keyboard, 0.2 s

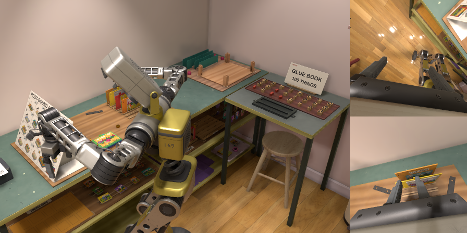R -377 1025 1986, -53 66 54, 71 0 70, 34. L -438 856 1018, 0 100 0, 26 0 96, 110. Base. Camera 1185, -1 54 84, 100 1 0

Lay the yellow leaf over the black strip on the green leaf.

R> d3 f5 w19 i2 j2
